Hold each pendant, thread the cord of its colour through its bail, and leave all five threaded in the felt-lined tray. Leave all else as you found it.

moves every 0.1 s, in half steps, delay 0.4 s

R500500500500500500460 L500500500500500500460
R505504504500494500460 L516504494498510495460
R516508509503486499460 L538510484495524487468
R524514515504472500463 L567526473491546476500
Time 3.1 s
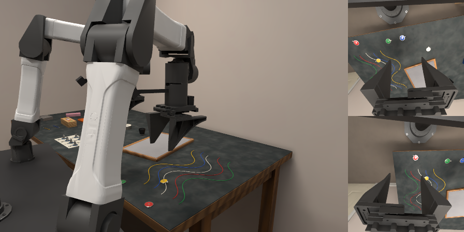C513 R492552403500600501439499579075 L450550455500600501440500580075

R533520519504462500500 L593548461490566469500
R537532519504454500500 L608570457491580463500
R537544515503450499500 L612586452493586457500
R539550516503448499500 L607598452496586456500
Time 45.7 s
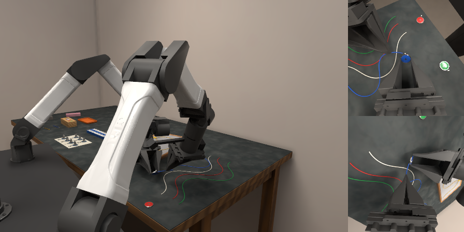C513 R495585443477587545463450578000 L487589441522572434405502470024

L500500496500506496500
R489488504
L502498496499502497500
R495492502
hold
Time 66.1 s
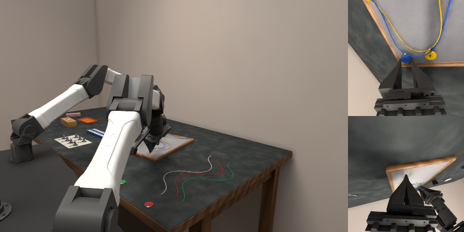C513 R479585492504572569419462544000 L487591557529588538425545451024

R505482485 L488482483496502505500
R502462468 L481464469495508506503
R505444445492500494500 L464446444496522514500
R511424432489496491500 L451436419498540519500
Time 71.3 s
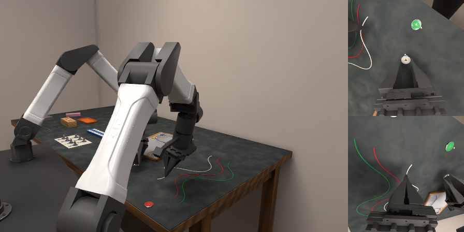C513 R495587439481592533423465554000 L472591456520586453403523501024

L519502482492496503500
R500512500
hold
hold
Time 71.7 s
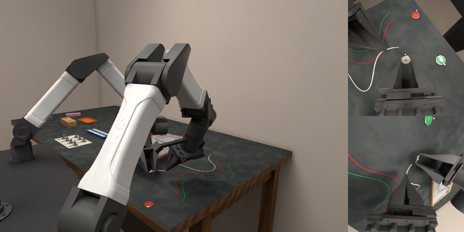C513 R496585444471584547453445569000 L485590442521574436404502472024

R497512497499502502500
R495514496502500501500
R495518491
R497518492
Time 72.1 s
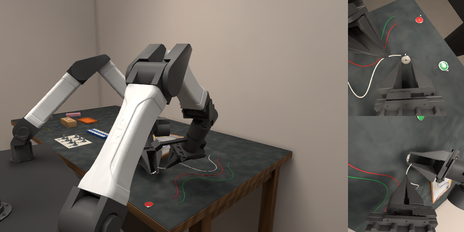C513 R496584445470582549458443570000 L487590441521573434405500470024

R498510495
R498504499
R498502499
hold
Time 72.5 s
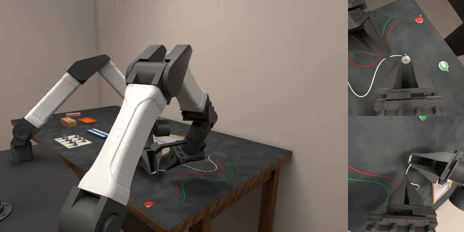C513 R496586445471582549458443570000 L487590441521573435405500470024

hold
R498500499503498499500 L505504498499498502500
L504508502503498503500
R501500498 L504508502503498503500
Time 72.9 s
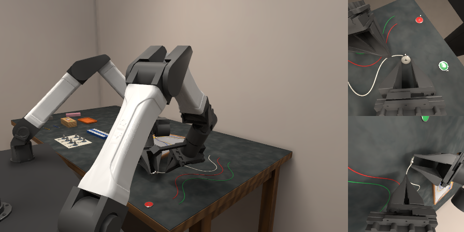C513 R495588444471582549458443570000 L487590441521573435405500470024

hold
hold
R500498500502500501500 L502506501502500501500
R499498502499504502500 L501508503504500502500
L501508503
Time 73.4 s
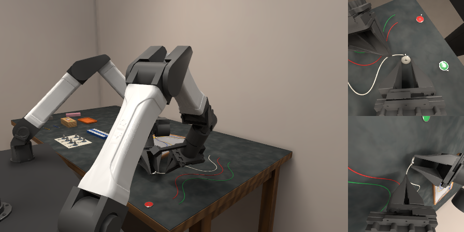C513 R495588444471582549457443570000 L487590441520573435405499469024

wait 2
R503500499 L505504502503500499500
R504502500 L509504504502500496500
R500500500 L512504503
R497500501 L514504502502500495500
R500500500 L518508504
L523514504501500498500
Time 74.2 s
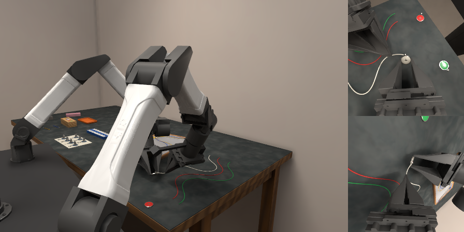C513 R495588444471582549459443571000 L487590442520574436405499469024

L523516504
L522514501499500502500
L519510502
L519508502
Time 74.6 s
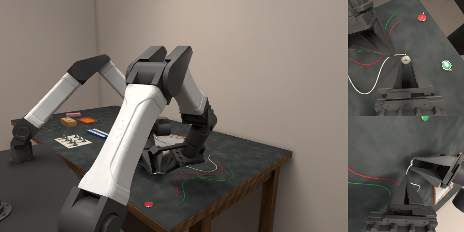C513 R495588445471582549459443571000 L488590442522574437405502469024

L515506500
hold
hold
hold
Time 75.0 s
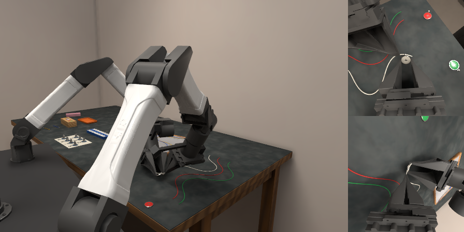C513 R495588445471582549459443571000 L492592443522574437405502469024

R500498500502500501516
R500496500
R499494497
R499490493503500499500
